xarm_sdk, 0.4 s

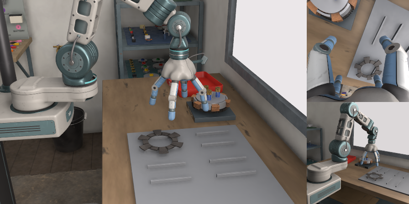R 542 -90 109, 0 0 -100, -40 -92 0, 160, tips 0 -89 157, 90 0 157, 0 89 158, -90 0 158. Base. Camera 355 -1121 582, 9 91 -41, 99 -11 -2
arm.set_servo_cartesian([541.9, -89.7, 108.9, -179.8, -0.1, -23.6])
arm.set_gripper_position(846)
arm.move_thumb(0.0, -89.4, 157.4)
arm.move_index(89.6, 0.0, 157.5)
arm.move_middle(0.0, 89.3, 157.6)
arm.move_ring(-89.6, 0.0, 157.5)
base.move(0.0, 0.0, 0.0)

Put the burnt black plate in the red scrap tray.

arm.set_servo_cartesian([484.7, -158.1, 71.4, -180.0, -0.3, -3.4])
arm.set_gripper_position(848)
arm.move_thumb(0.0, -89.2, 157.5)
arm.move_index(89.4, 0.0, 157.3)
arm.move_middle(0.0, 89.0, 157.6)
arm.move_ring(-88.9, 0.0, 157.5)
base.move(0.1, 0.0, 0.0)
